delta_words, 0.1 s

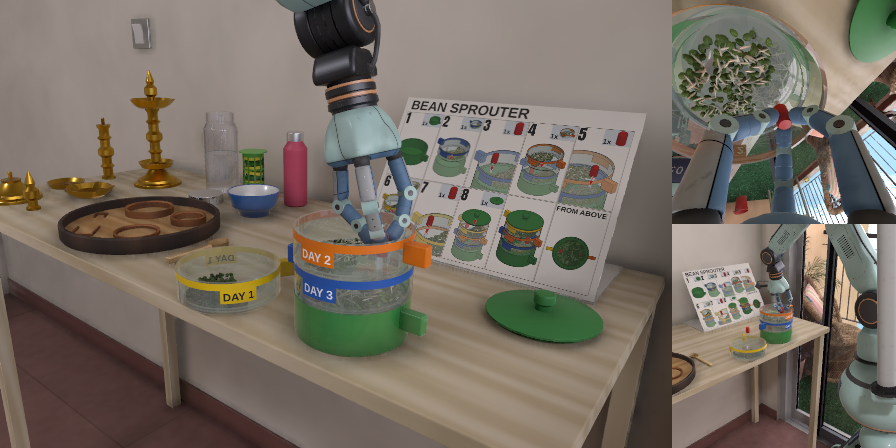R 56 203 619, 23 96 -17, 76 -28 -58, 13, tips 0 -15 146, 13 7 146, -12 7 146. Base. Camera 341, 1 30 96, 100 -2 0

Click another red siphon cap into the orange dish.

R down 8 close 12t500508496i487493493m511494493 B500500500
